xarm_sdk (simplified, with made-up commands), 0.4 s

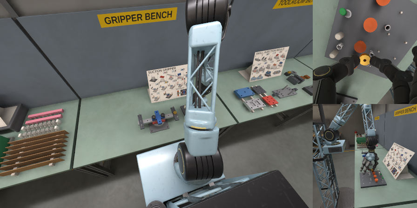R 448 -286 92, -2 -1 -100, -94 -34 2, 19, tips 0 -22 175, 30 103 173, 0 20 177, -30 103 173. Base. Head -17 54. Camera 10 181 921, 56 -17 -81, -29 -96 0
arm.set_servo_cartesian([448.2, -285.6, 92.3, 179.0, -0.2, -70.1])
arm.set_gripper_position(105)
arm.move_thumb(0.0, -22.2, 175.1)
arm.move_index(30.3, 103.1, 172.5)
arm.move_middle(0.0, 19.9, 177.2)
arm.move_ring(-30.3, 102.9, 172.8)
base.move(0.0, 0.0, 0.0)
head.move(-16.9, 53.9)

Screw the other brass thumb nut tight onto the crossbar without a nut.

arm.set_servo_cartesian([491.4, -230.6, 103.7, 179.2, 0.0, -35.9])
arm.set_gripper_position(22)
arm.move_thumb(0.0, -13.7, 172.3)
arm.move_index(30.3, 94.1, 175.8)
arm.move_middle(0.0, 6.9, 173.2)
arm.move_ring(-30.3, 97.2, 175.7)
base.move(-0.2, 0.0, 0.0)
